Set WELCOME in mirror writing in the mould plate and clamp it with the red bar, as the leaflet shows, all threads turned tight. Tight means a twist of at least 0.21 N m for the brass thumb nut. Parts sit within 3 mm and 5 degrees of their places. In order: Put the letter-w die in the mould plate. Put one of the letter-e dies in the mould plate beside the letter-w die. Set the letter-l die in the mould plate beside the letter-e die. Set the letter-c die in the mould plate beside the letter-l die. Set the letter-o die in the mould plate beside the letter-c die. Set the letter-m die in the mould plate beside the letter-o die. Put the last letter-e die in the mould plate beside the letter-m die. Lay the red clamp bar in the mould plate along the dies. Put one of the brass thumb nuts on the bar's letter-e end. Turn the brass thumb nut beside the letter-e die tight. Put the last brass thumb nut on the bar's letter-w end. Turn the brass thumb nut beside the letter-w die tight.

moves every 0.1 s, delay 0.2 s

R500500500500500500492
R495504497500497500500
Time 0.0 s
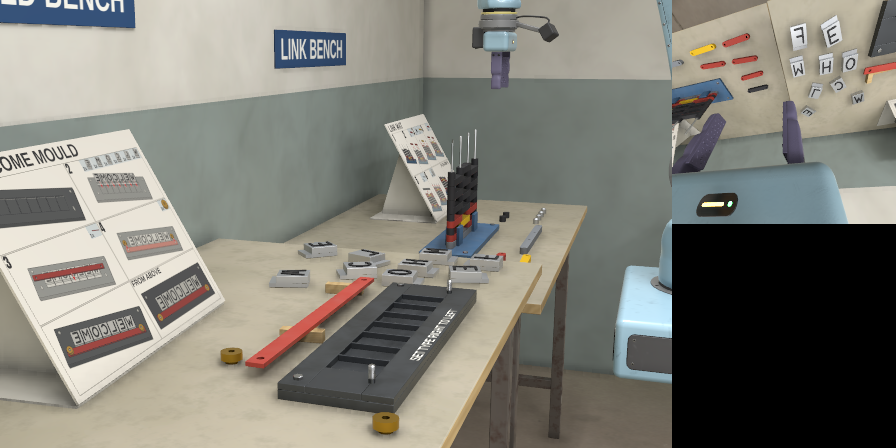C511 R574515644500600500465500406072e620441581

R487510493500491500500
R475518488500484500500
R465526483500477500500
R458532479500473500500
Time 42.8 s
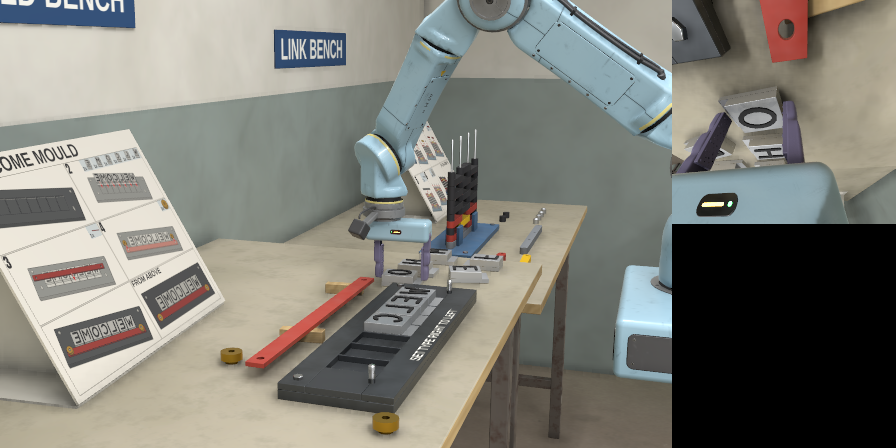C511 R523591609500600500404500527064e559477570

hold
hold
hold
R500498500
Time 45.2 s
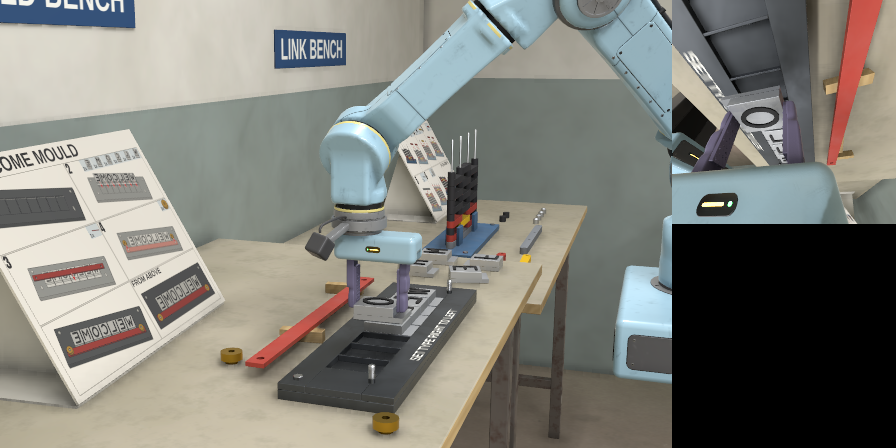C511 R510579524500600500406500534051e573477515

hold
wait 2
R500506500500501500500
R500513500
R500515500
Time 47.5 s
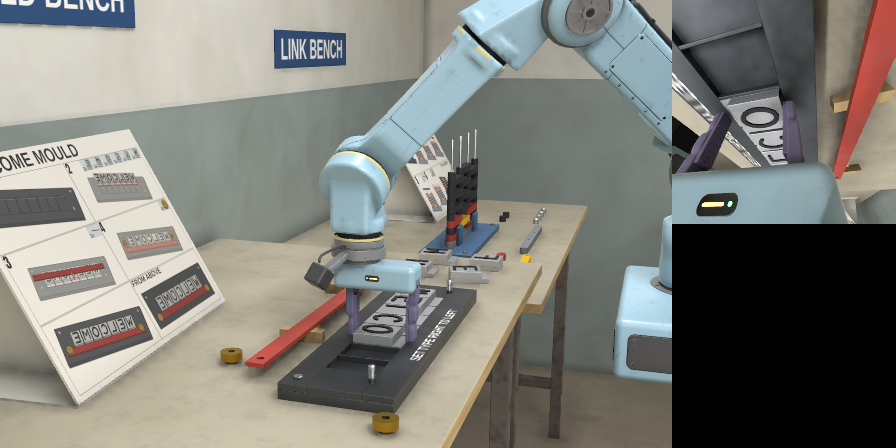C511 R509588524500600500406500535064e570482514

R499500501
R499491502
R501480505
R505473520
R509474539
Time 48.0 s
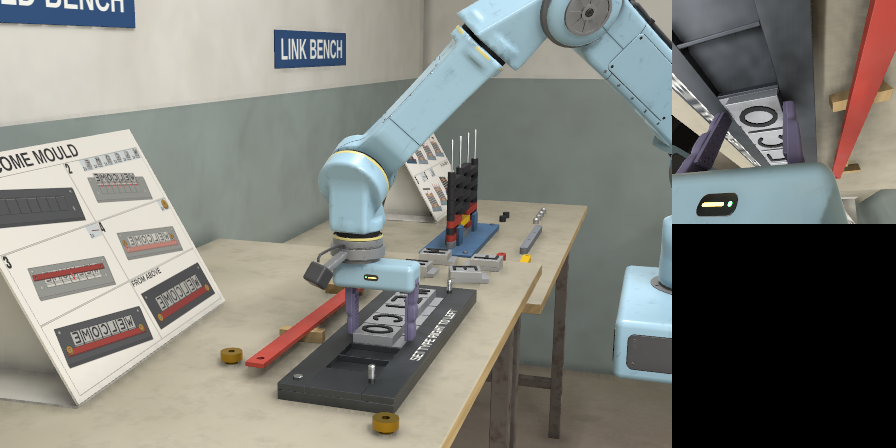C511 R509586524500600500406500535064e570481514

R512481554
R514491558
R514497559
R514499561
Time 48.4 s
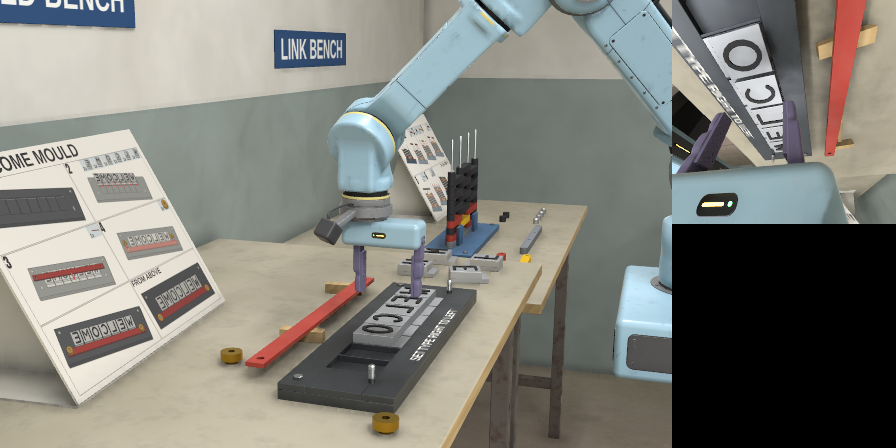C511 R514576542500600500406500535064e573470527

R515500561
R515501560
R515501561
R514500562
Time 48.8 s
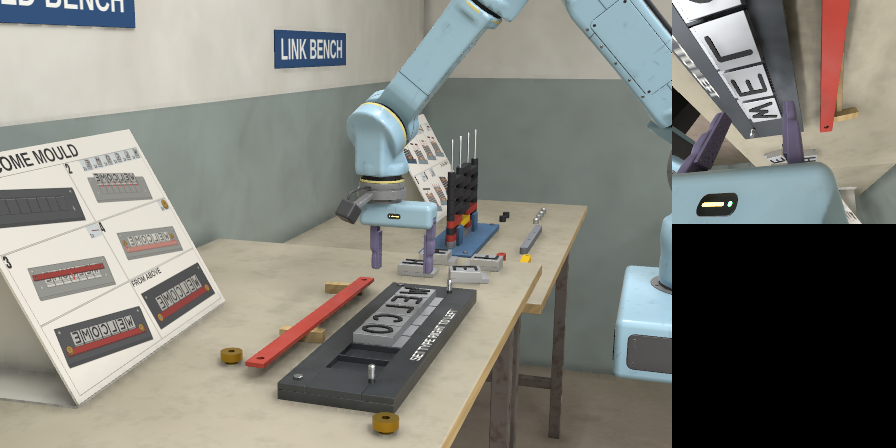C511 R520575565500600500406500534064e572466539

R514500560
R515500561
R515500561
R515500560
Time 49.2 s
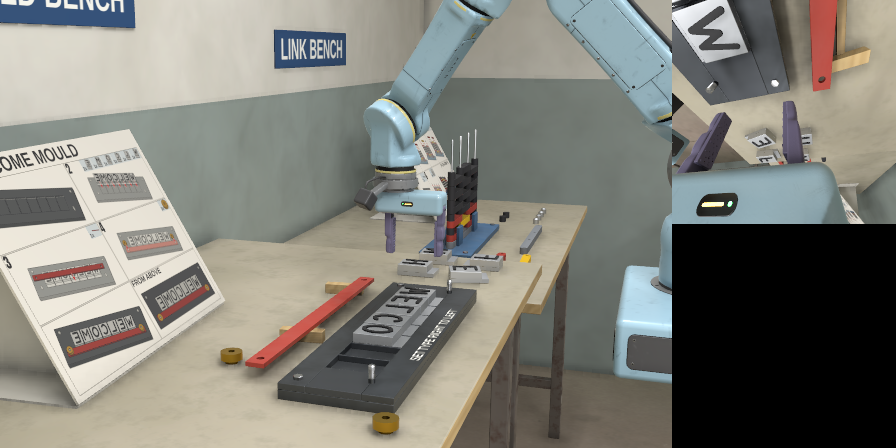C511 R527575591500600500406500534064e570465555

R514500560
R514500560
R515501560
R515503559
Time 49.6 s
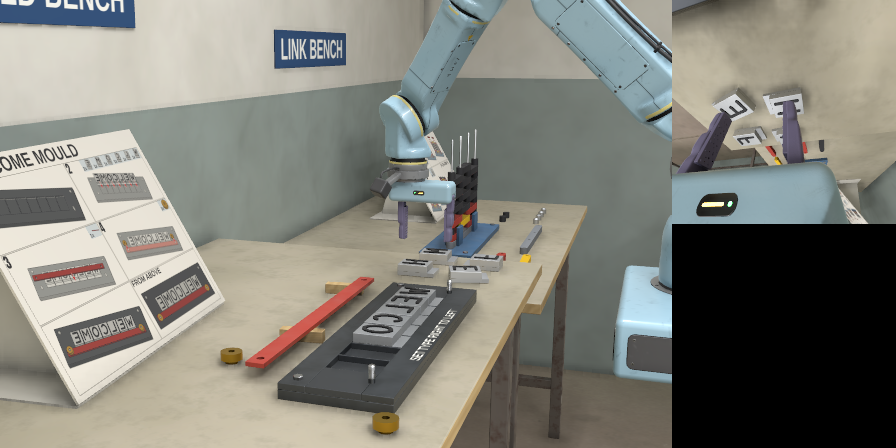C511 R535576621500600500406500534064e569467577

R513507552
R509510540
R505510523
R502508509
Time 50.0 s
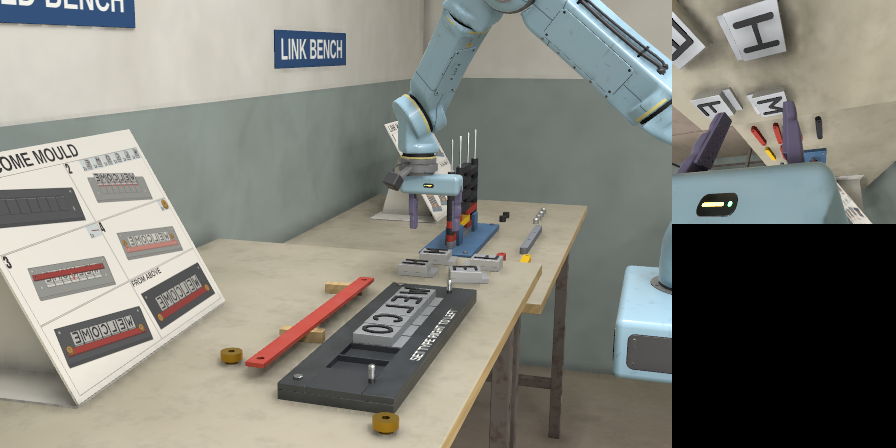C511 R540577642500600499406500534064e569470590

R501505501
hold
hold
R499500500
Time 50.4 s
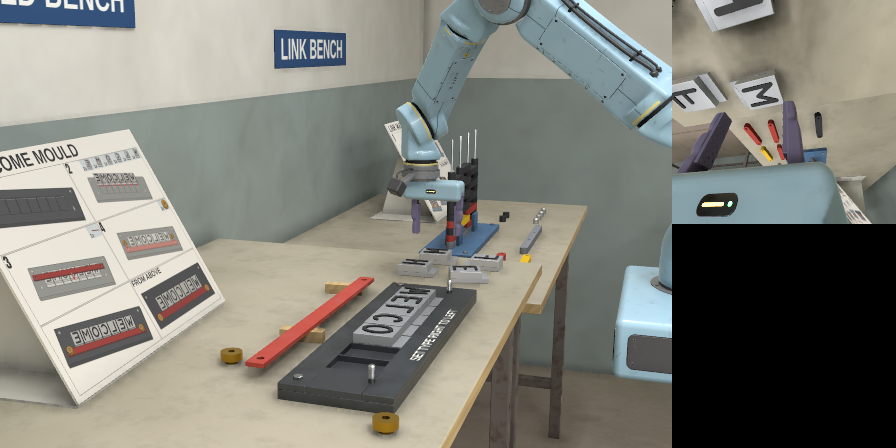C511 R542581648500600500406500534064e569474595

hold
R500500500
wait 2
R501507499500498500500
R502514499500497500500
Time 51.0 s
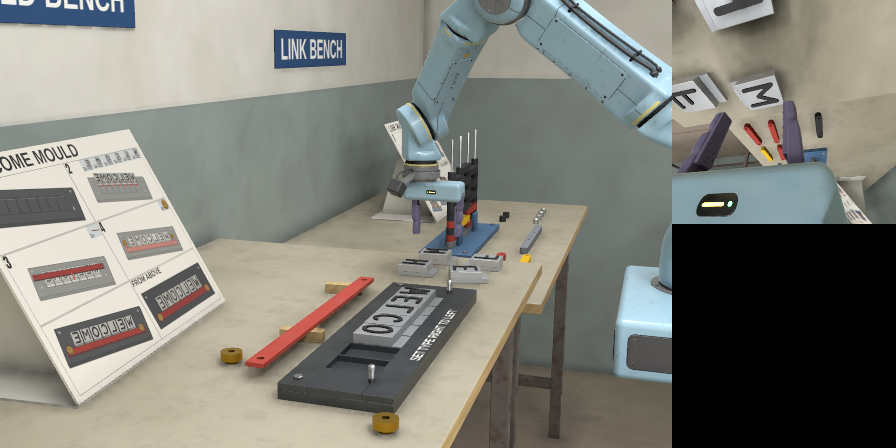C511 R542581648500600500406500535064e569474595

R501517499500497500500
R501515499
R501514500
R500513500
